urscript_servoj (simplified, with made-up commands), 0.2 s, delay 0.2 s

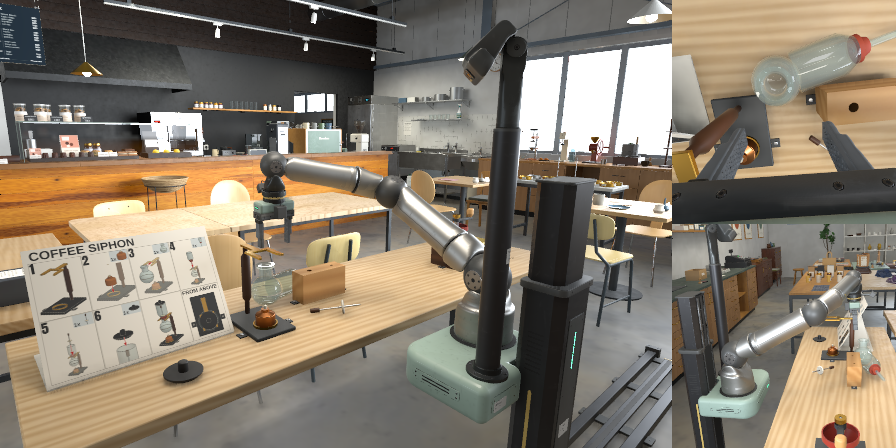R joints 6 62 93 72 -68 101 69, 547 317 207, 6 -2 -100, -1 -100 2, 79. Torso joints 377. Base. Camera -537 963 525, 76 -62 -21, -63 -78 1
servoj([0.0994, 1.0878, 1.6249, 1.2554, -1.1888, 1.7550, 1.2056])
rq_move(72)
set_torso([0.377])
set_base([0.000, 0.000, 0.0000])

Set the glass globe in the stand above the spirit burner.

servoj([0.0196, 1.1641, 1.5661, 1.0724, -1.2164, 1.7625, 1.0697])
